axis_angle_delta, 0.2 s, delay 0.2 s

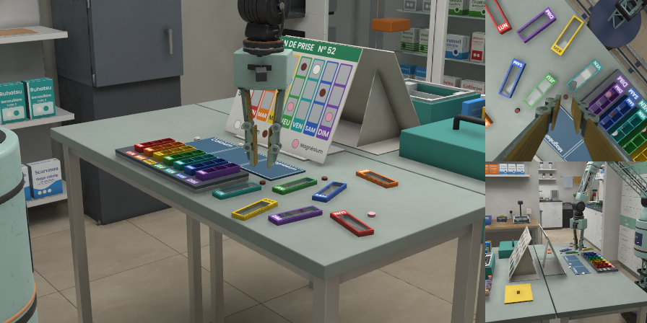R 745 99 68, -1 1 -100, -63 78 1, 28. Base. Camera -243 -1112 546, 58 76 -30, 79 -61 -1

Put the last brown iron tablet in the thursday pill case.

position: 0.0 0.0 -0.4; rotation: -0.63 -0.52 0.58 0.6
